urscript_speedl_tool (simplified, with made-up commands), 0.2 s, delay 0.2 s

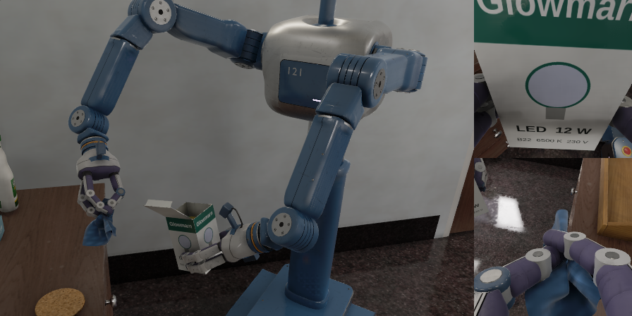R -258 488 799, 35 58 -73, -87 -9 -48, 0, tips 0 2 143, 12 0 146, -12 16 144. L -52 546 748, -73 53 42, 49 -1 87, 66, tips 0 43 145, 12 -40 147, -12 -40 146. Camera 677, 2 40 92, 100 -4 0

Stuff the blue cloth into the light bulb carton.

right: speedl(in_tool([0.192, -0.129, -0.042, 0.83, -0.58, -0.33]), a=5)
right: rq_move(255)
right: set_thumb([0.000, 0.000, 0.000])
right: set_index([0.000, 0.000, 0.000])
right: set_middle([0.000, 0.000, 0.000])
left: speedl(in_tool([0.000, 0.000, 0.000, 0.00, 0.00, 0.00]), a=5)
left: rq_move(151)
left: set_thumb([0.000, 0.000, 0.000])
left: set_index([0.000, 0.000, 0.000])
left: set_middle([0.000, 0.000, 0.000])
